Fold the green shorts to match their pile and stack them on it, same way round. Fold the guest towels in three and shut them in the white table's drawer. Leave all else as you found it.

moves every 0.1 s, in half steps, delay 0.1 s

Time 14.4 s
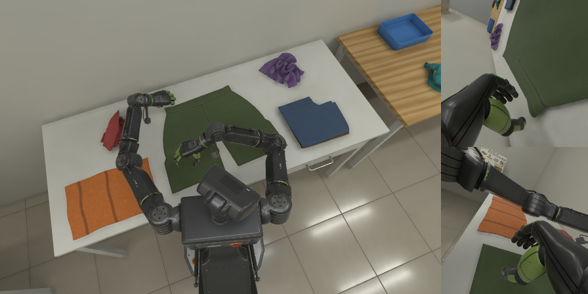C565 R459783358481595476403478486052t515514624i521580625m504581625r488581622l473583609e558778380 L425804455496590543403508475041t515481624i521425625m504425625r488424622l473422609e399773358

R454536450522490486500e438458503
R466534460520490488500e447462500
R476530468519492490500e457468498
R483524475515494491500e460474495
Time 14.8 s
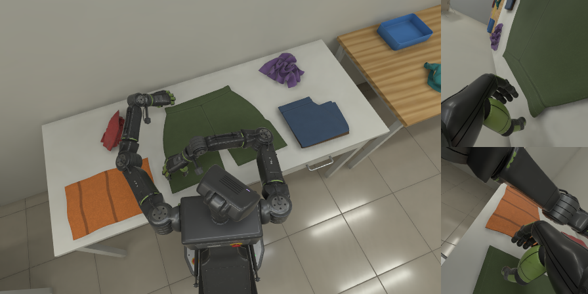C565 R448792349495599491403493476052t515514624i521580625m504581625r488581622l473583609e543768382 L425804455496590543403508475041t515481624i521425625m504425625r488424622l473422609e399773358

R488516482511496494500e471482495
R494510489506496497500e487488498
R499504494502498500500e494498499
Re496500499
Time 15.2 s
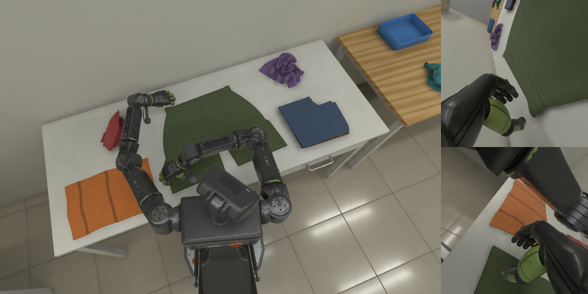C565 R445796345500600500404500472052t515514624i521580625m504581625r488581622l473583609e537764381 L425804455496590543403508475041t515481624i521425625m504425625r488424622l473422609e399773358

hold
hold
hold
hold
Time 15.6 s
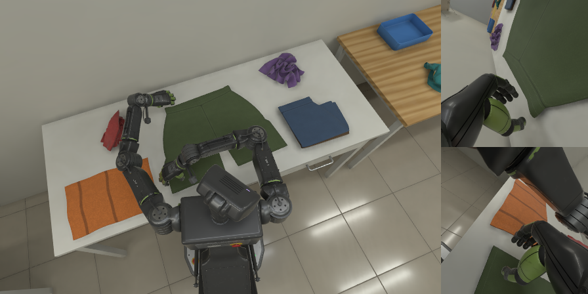C565 R445796345500600500404500472052t515514624i521580625m504581625r488581622l473583609e537764381 L425804455496590543403508475041t515481624i521425625m504425625r488424622l473422609e399773358

R504498497
R506498497
hold
R504498499
hold
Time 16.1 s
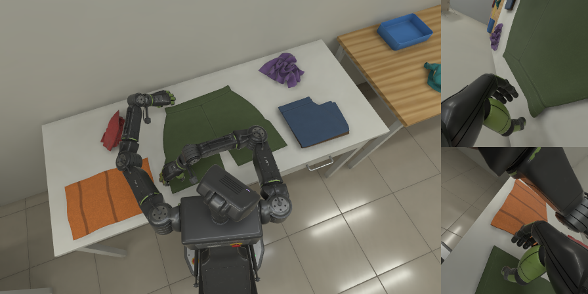C565 R446796345500600500404500472052t515514624i521580625m504581625r488581622l473583609e537764381 L425804455496590543403508475041t515481624i521425625m504425625r488424622l473422609e399773358

hold
R497506496t500505500i500495500m500495500r500495500l500495500e496498499 L502500498
R491514496e494490499 L501502496
R486524492t500501500i500499500m500500501r500496500e492484499 L501506496
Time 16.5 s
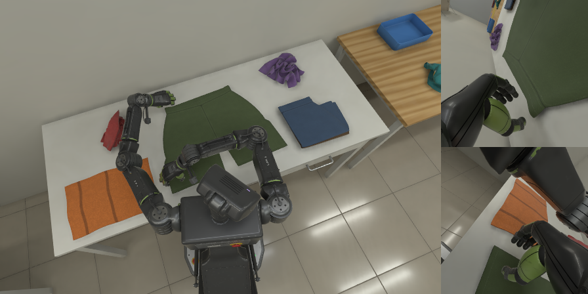C565 R445797345500600500404500472047t515516624i521577625m504578625r488578622l473580609e537764381 L425804455496590543403508475041t515481624i521425625m504425625r488424622l473422609e399773358

R484534493t500511499i500495500m500498500e487486498 L503512493e496504499
R486538492t500501500i500499500e487502496 L503514495
R489542496t500509499i500494499m500495499e491516498 L504518497500502500500
R495546497t500496501i500501500m500499500 L504528497
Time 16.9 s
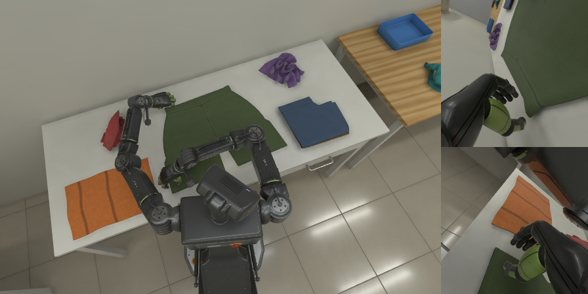C565 R441805344500600500404500471038t515522624i521574625m504575625r488576622l473578609e535762380 L425807455496590543403508475041t515481624i521425625m504425625r488424622l473422609e398774357

R500540498m500501500 L504526497
R502528498 L502516498
R504522497 L502516498
R504510497 L502508498
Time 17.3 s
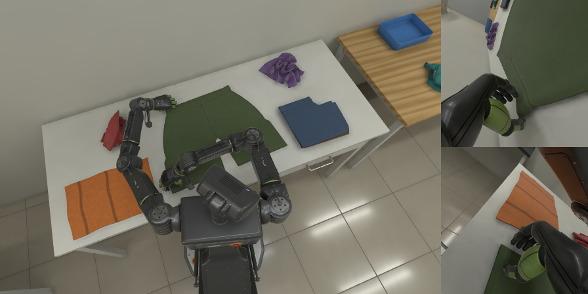C565 R441813344500600500404500471041t515519625i521574625m504575625r488576622l473578609e534767380 L425813454496590543403508476041t515481624i521425625m504425625r488424622l473422609e398777357

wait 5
L504496497
hold
hold
hold
R502500498 L502498500
R502502498 L502500500
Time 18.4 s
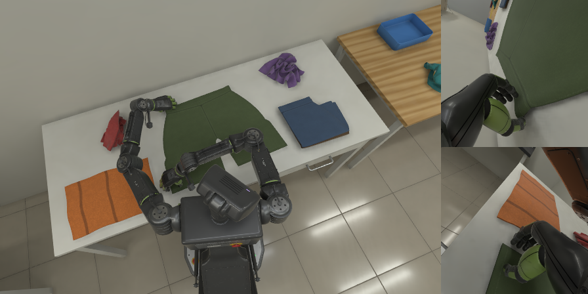C565 R441814344500600500404500471041t515519625i521574625m504575625r488576622l473578609e535767380 L425814454496590543403507476041t515481624i521425625m504425625r488424622l473422609e398777357

R502504498 L502500500
R502504500 L502502500
R502504500 L502502502
L502504502
